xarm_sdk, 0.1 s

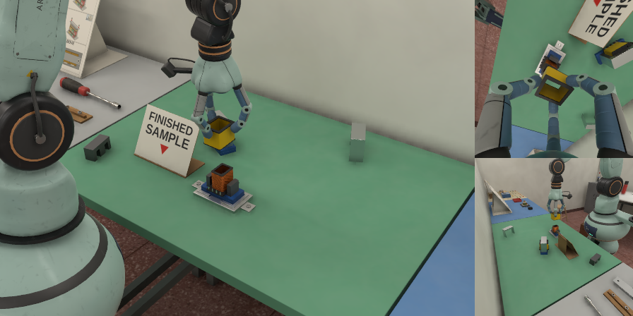R 333 -36 168, 0 1 -100, 99 12 1, 45, tips 0 -30 146, 27 15 146, -27 15 146. Base. Camera -324 -771 757, 57 60 -56, 71 -70 -2
arm.set_servo_cartesian([332.7, -36.1, 167.6, 179.7, -0.7, 97.0])
arm.set_gripper_position(272)
arm.move_thumb(0.0, -30.4, 145.8)
arm.move_index(26.7, 15.1, 145.6)
arm.move_middle(-27.3, 14.9, 145.8)
base.move(0.0, 0.0, 0.0)

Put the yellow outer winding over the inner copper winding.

arm.set_servo_cartesian([325.5, -45.1, 129.6, 180.2, -0.3, 98.0])
arm.set_gripper_position(183)
arm.move_thumb(0.0, -21.5, 142.9)
arm.move_index(15.1, 8.9, 141.1)
arm.move_middle(-14.1, 8.0, 140.9)
